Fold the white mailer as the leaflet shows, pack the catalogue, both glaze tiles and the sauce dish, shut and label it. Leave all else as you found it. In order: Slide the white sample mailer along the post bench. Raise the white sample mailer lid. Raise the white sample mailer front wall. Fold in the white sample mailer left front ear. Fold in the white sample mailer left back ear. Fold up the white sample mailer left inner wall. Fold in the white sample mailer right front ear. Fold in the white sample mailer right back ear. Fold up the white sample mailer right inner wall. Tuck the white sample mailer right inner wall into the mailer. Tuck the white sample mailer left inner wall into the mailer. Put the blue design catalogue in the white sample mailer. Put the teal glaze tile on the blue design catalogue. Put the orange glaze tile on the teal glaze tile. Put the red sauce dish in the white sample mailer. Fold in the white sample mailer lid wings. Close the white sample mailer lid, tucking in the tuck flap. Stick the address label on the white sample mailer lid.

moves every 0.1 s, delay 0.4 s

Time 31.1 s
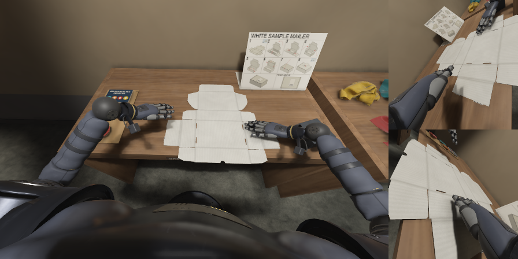C558 R587648329491599508421488560032t557603575i526644596m505656598r482646596l460621588e622597236 L459621332505600504429506430028t556396575i526360601m504346602r483355597l461380589e388606261 E508557

Ri501499499r500497503 L516534502501505499500e514511494
Ri501499499 L505532501
Ri501500498r500499502 L500528500
R494506499i501500497m499494507r500498502 L494520501500500500500
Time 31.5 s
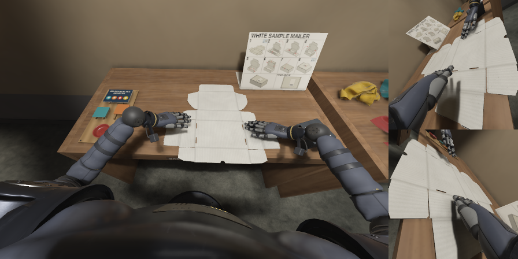C558 R587648329490599509421487560032t555604575i526644596m504657598r482646596l460621588e622597235 L475635332507600504418508444028t556396575i526360601m504346602r483355597l461380589e398613264 E508557

R483506500i501501496 L483512501
R473506501496499497500r500499501 L474509502i500500499m500503504
R469506501i500499500m502494506r501498502 L468507503i499503503r499502502
R468505500i500501501m504494507r501498503 L466506502i499501500m499505506
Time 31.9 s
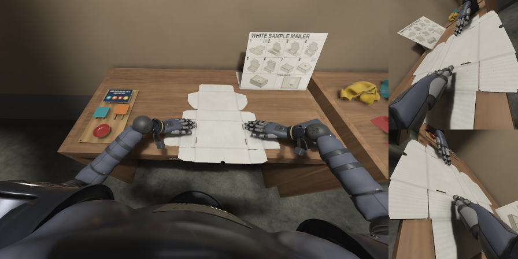C558 R587648329490599509421487560031t555604575i527644597m504656599r482646597l460621587e622597235 L478647332509599506416511446030t556396575i527357598m504344599r483355597l461380589e402616261 E508557

R468505500m504492508 L466506501i499503503r499503503
R469505500i499499503m505491510 L467506501i499501500m498506507r499502503
R469506500m505490510r501498503 L467506501i499504503m498507508r499502503
R469506500m505491509r501497503 L467506501i499502500m498508509r499503504e487488494
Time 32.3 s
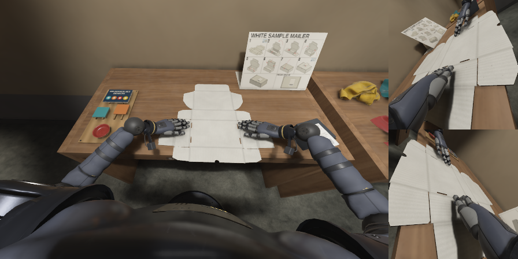C558 R577648329490599509421487561031t555604575i527644594m501656598r481645596l460621587e620599236 L468648333510599507416512447032t556396575i528355595m505342597r483354595l461380589e395613257 E508557

R469506499i500499501m506491509 L467506501i498504502m498508509
R469506499m506493508r501496504 L468506502i499502499m498508509
R469506500r501498502 L468506502i499499497m498509510
R470506500i500499501m505493508 L467506501i499500500
